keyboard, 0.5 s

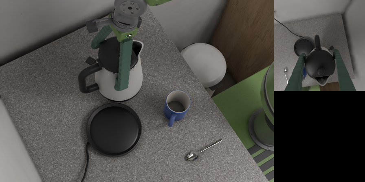R -38 1094 513, -18 98 -9, -48 -1 88, 131. Camera 1299, 4 93 37, 100 -4 0

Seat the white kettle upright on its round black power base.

> a9 f5 s105 e2 x17
